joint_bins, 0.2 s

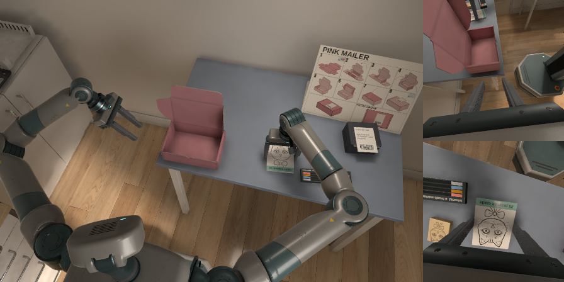R joints 89 50 -86 91 -91 93 -146, 650 -351 16, 0 0 -100, -12 99 0, 109. L joints 84 58 -67 109 -67 81 -37, 559 219 140, 2 -56 -83, -100 -3 0, 50. Torso joints 508. Base. Camera -22 -260 1207, 49 15 -86, 24 -97 -3

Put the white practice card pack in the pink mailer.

140 127 133 128 134 141 130 180 128 128 128 128 128 128 128 100 128 128 128 128
